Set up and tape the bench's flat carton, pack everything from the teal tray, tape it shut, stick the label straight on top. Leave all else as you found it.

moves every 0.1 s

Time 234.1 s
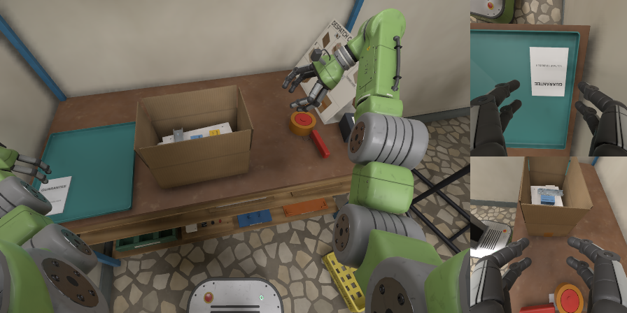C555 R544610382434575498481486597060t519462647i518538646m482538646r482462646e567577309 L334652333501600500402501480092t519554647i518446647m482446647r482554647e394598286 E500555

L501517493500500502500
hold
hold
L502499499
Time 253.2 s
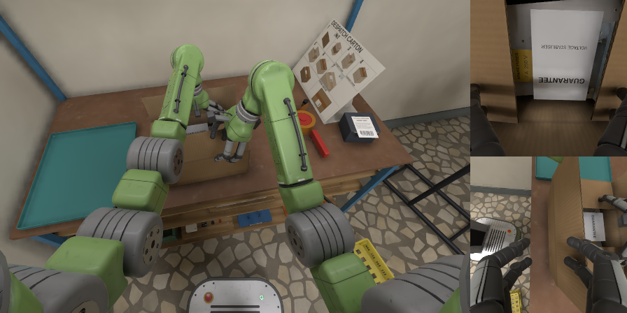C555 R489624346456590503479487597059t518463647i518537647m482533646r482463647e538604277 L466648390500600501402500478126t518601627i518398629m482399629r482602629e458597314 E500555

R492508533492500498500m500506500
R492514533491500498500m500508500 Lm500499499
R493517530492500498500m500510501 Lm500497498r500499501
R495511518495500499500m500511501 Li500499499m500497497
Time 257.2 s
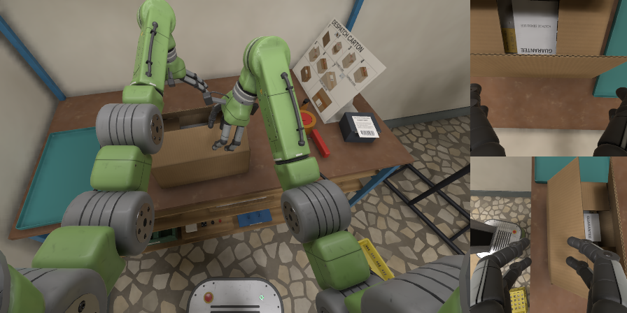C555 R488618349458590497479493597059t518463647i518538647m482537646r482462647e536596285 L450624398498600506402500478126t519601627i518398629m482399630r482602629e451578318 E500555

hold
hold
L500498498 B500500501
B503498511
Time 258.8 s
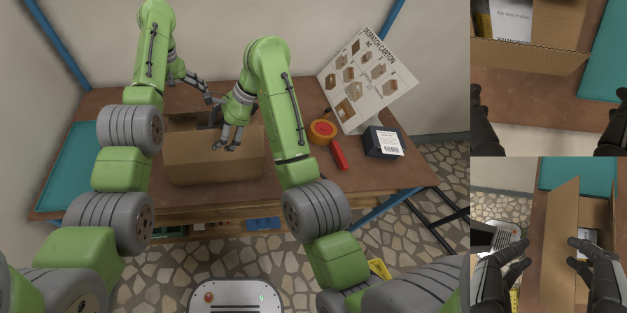C556 R488618349458590497478494597059t518463647i518538647m482538646r482462647e536596284 L450624398498600506402500478126t519601627i518398629m482399630r482602629e451578317 E500555

hold
R510493506503496499500i500499500
R520487517506492498500t500501500m500499500r500501500
R534485529509488496500t500505499i500494499m500494499r500506499
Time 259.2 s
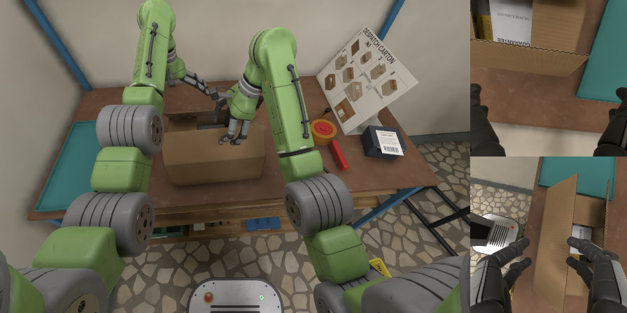C555 R494615354459591498471489595058t518463647i518537647m482537646r482463647e537594287 L450624398498600507402500478126t519601627i518398629m482399630r482602629e451578318 E500555

R543487535511484495500t500502500i500498500m500498500r500502500
R550492535512482494500t500504499i500495499m500495499r500505499
R554498533511481493500t500501500i500500501m500500501r500501500
R556504529510481492500i500499500
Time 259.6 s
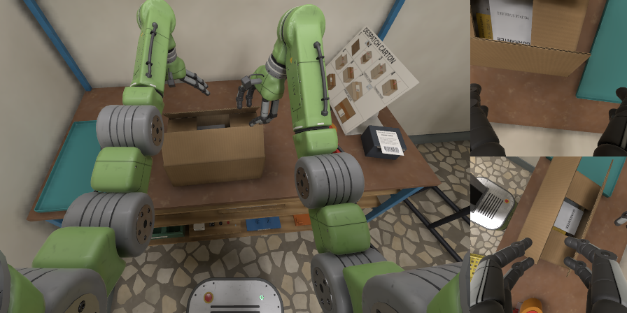C556 R511613366466594502450480584051t518467646i518533646m482533646r482467646e542589296 L450624397498600507402500478126t519601627i518398629m482399630r482602629e451578317 E500555

R557506526510480492500m500500501
R558510523509480491500t500504499i500494499m500494499r500505499
R559513520508480491500t500502500i500498500m500498500r500502500
R559516516507480491500t500503500i500495500m500495500r500504500
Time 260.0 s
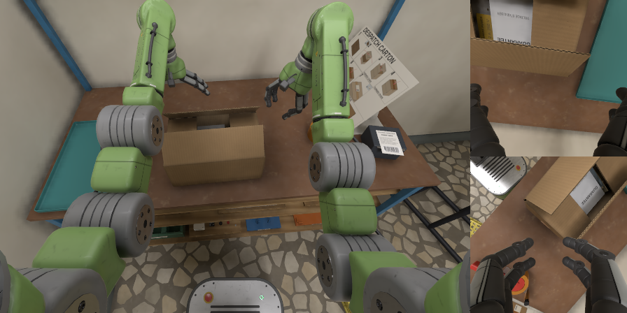C556 R538617378476597505424478561046t518469646i518531646m482531646r482469646e550589303 L450624397498600507402500478126t519601627i518398629m482399630r482602629e451578317 E500555

R559518513506480492500t500507499i500490498m500490498r500510499
R559520509505480492500t500501500i500498500m500497500r500502500
R560522506504480491500m500501500
R559525502502481491500i500505501r500496501
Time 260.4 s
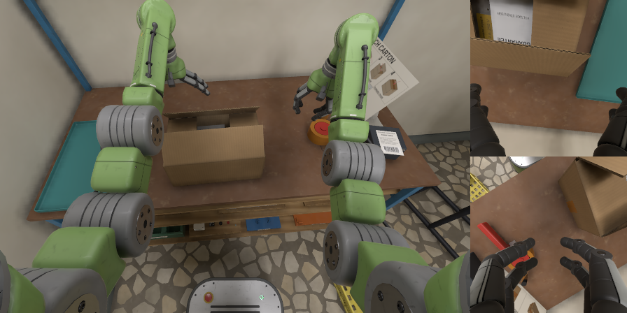C556 R562626382485599505408485535040t518471646i518527646m482527646r482472646e559594308 L450624397498600507402500478126t519601627i518398629m482399630r482602629e451578317 E500555

R558527500501481492500t500500501i500502501m500502501r500499501
R556529497501481493500
R555531494501481493500t500502500i500499500m500499500r500501500
R552534491500481493500t500503499i500494499m500494499r500505499
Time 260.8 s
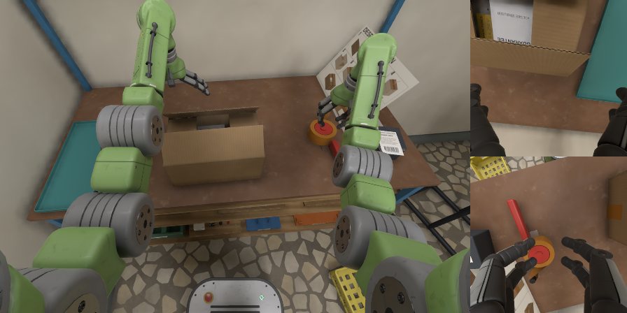C556 R585639382493600503401493509040t518472647i518528647m482528647r482472647e568602310 L450624397498600507402500478126t519601627i518398629m482399630r482602629e450578317 E500555

R548536490499483493500t500501500i500499500m500499500r500501500
R539533491499486494500
R528526492499490496500i500501500m500501500
R515514495500494497500
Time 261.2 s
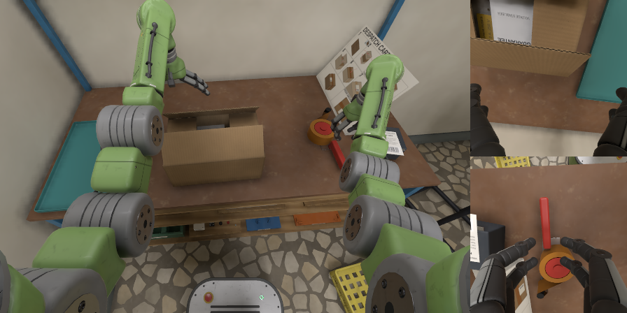C556 R600651379499600499400499491038t518473647i518527646m482527647r482473647e574607309 L450624397498600507402500478126t519601627i518398629m482399630r482602629e450578317 E500555

hold
hold
R498499498
hold
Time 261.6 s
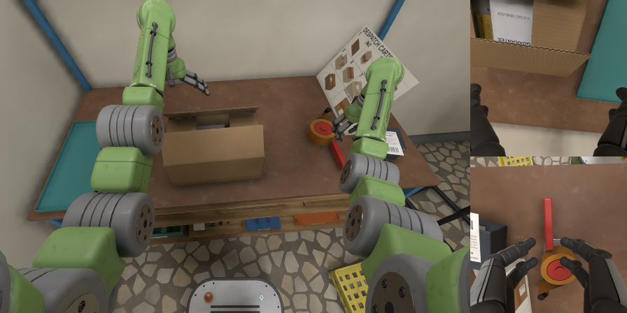C556 R601652379500600500400500490038t518473647i518526646m482526646r482473647e574608308 L450624397498600507402500478126t519601627i518398629m482399630r482602629e450578317 E500555

R499499498
R499504498
R498512499
R497522499
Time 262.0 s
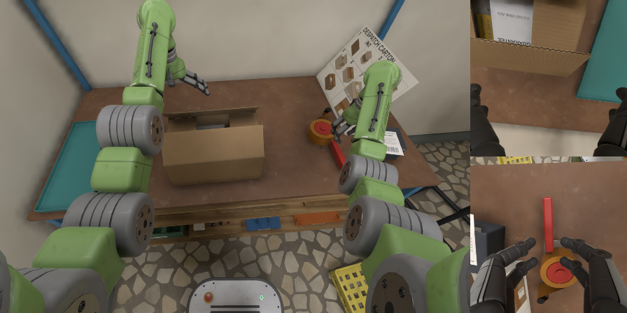C555 R601654379500600500400500490038t518473647i518527646m482526646r482473647e574609308 L450624397498600507402500478126t519601627i518398629m482399630r482602629e450578317 E500555

R497529499
R498532499
R498529499
R499525498
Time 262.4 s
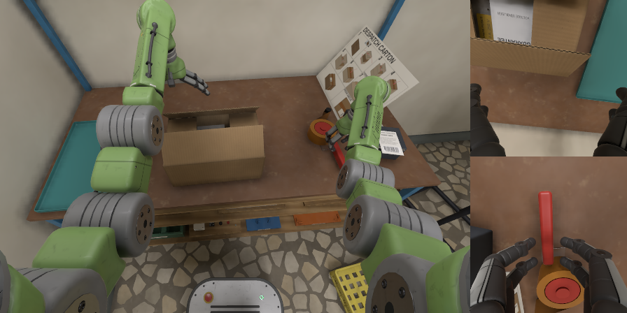C556 R600668379500600500400500490038t518473647i518527646m482527646r482473647e573611307 L450624397498600507402500478126t519601627i518398629m482399630r482602629e450578317 E500555

R499524498
R499519498
hold
R499501499
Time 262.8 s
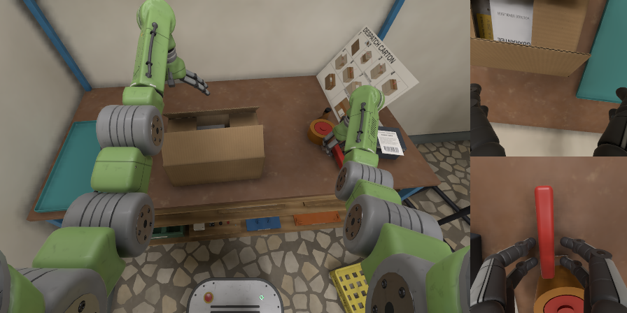C556 R600674379500600500400500490038t518473647i518527646m482527646r482473647e573613306 L450624397498600507402500478126t519601627i518398629m482399630r482602629e450578317 E500555

hold
Rt500505500i500496500m500496500r500505500
hold
Rt500506500i500496500m500496500r500505500
Rt500505500i500496500m500496500r500505500
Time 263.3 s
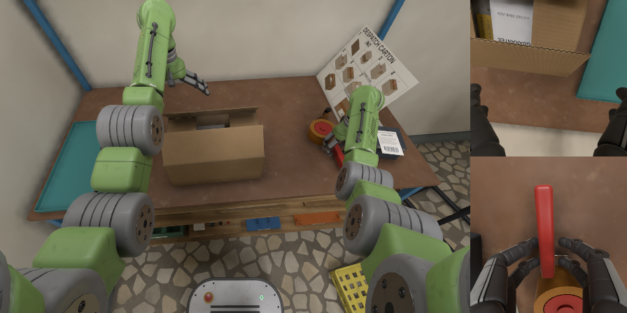C556 R600674379500600500400500490031t518477647i518523646m482523646r482477647e573613306 L450624397498600507402500478126t519601627i518398629m482399630r482602629e450578317 E500555

Rt500505500i500496500m500496500r500505500
Rt500506500i500496500m500496500r500505500
Rt500500499i500496500m500496500r500505500
Rt500498500i500496501m500496501r500505500
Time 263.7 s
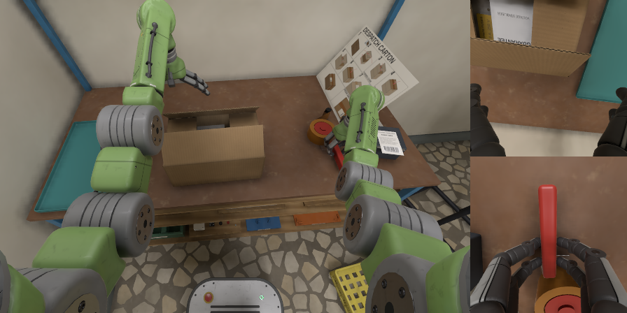C556 R600674379500600500400500490021t518482647i518519646m482519646r482482647e573613306 L450624397498600507402500478126t519601627i518398629m482399630r482602629e450578317 E500555

Rt500501500i500501500m500501500r500501500
Rt500511497i500488496m500488496r500513495
Rt500520492i500476488m500476488r500526487
Rt500524488i500467482m500467482r500534481
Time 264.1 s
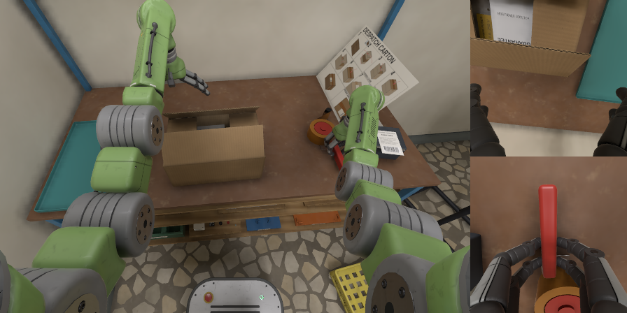C556 R600674379500600500400500490017t518485646i518517646m482517646r482484646e573613306 L450624397498600507402500478126t519601627i518398629m482399630r482602629e450578317 E500555

Ri500468483m500468483r500532482
hold
R499491498
R499478498
R499468499
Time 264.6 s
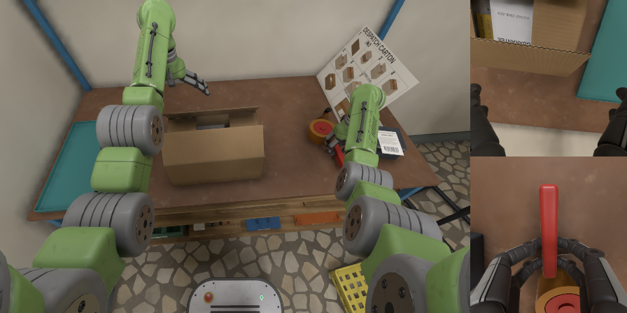C556 R600672378500600500400500490016t519486645i518517646m482517646r482485646e573613306 L450624397498600507402500478126t519601627i518398629m482399630r482602629e450578317 E500555

R499462500
R499463499
R499469499
R500479499
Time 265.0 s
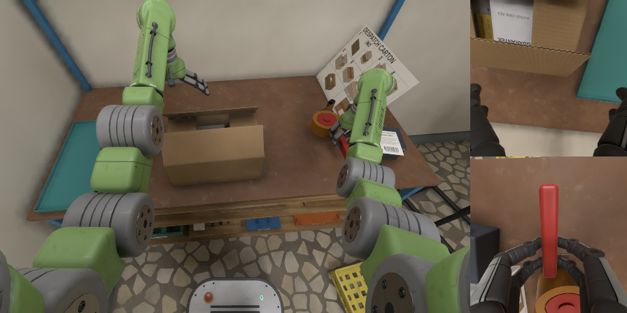C556 R600659379501600499400501490016t519486645i518517646m482517646r482485646e573610307 L450624397498600507402500478126t519601627i518398629m482399630r482602629e450578317 E500555

hold
hold
R499497499
hold
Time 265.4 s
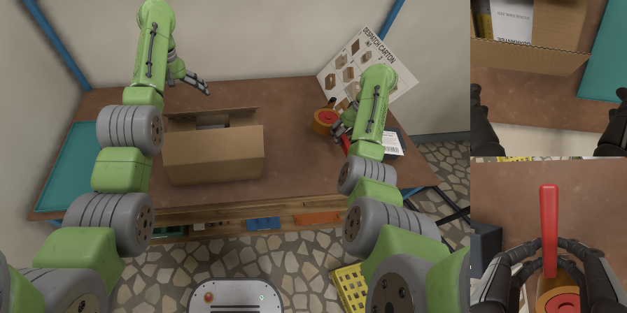C556 R600657379500600499400500490015t519486645i518517646m482517646r482485646e573609307 L450624397498600507402500478126t519601627i518398629m482399630r482602629e450578317 E500555

hold
R498497498502500501500
R497496499
hold
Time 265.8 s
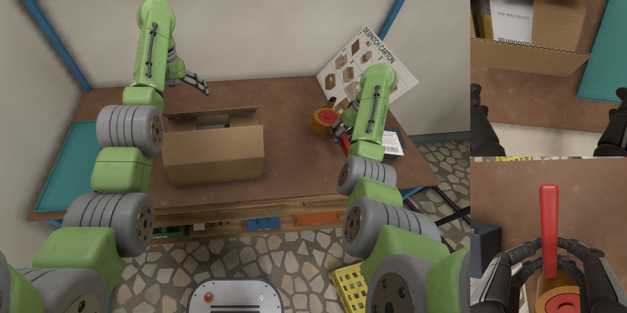C556 R600657379500600500400500490015t519486645i518517646m482517646r482485646e573609307 L450624397498600507402500478126t519601627i518398629m482399630r482602629e450578317 E500555

hold
hold
R499483498 L499485498
R499468498 L499470498
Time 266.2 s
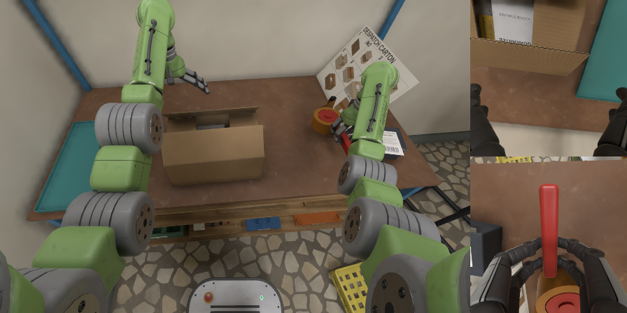C556 R600653379500600500400500490015t519486645i518517646m482517646r482485646e573609307 L450620397498600507402500478126t519601627i518398629m482399630r482602629e450577317 E500555

R499459499t500521490i500469484m500467482r500531483 L499461498
R499462498 L499465496
R499475498 L499476497
R499489498
